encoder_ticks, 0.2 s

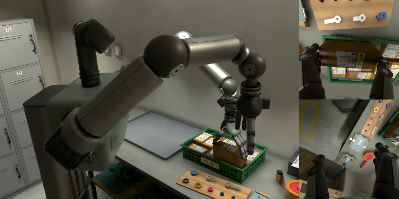R joints 134 0 -122 77 -71 49 72, 560 0 397, 0 0 -100, 0 100 0, 126, tips 0 -75 145, 23 74 147, 0 74 147, -23 74 147. L joints -57 142 28 100 -47 19 111, 538 338 142, -1 0 -100, -83 56 1, 126, tips 0 82 141, 23 -80 143, 0 -80 143, -23 -80 143. Torso joints 794. Base. Camera 430 -842 869, -19 91 -37, 98 18 -7
3569,2049,664,2919,1236,2609,2869,126,0,-75,145,23,74,147,0,74,147,-23,74,147,1403,3664,2370,3186,1509,2267,3307,126,0,82,141,23,-80,143,0,-80,143,-23,-80,143,794,0,0,2048

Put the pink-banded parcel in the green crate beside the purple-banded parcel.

3570,2050,665,2920,1236,2609,2869,126,0,-75,145,23,74,147,0,74,147,-23,74,147,1395,3667,2374,3188,1513,2259,3314,126,0,71,146,23,-76,145,0,-75,146,-23,-72,147,794,0,0,2048
